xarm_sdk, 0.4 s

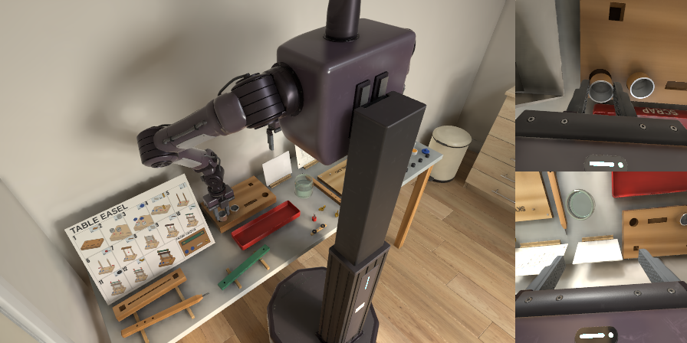R 368 -73 1032, 0 0 -100, 0 100 0, 110. L 360 248 825, 0 1 -100, 0 -100 -1, 35. Base. Camera -460 570 1797, 64 -39 -66, -57 -82 -7
right.set_servo_cartesian([367.8, -73.2, 1032.2, -179.9, -0.1, 180.0])
right.set_gripper_position(850)
left.set_servo_cartesian([360.4, 248.2, 825.3, -179.6, 0.2, -0.3])
left.set_gripper_position(268)
base.move(0.0, 0.0, 0.0)

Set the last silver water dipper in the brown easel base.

right.set_servo_cartesian([367.4, -73.3, 1032.3, -179.9, -0.1, 180.0])
left.set_servo_cartesian([365.5, 250.2, 815.6, -179.6, 0.1, -0.3])
left.set_gripper_position(192)
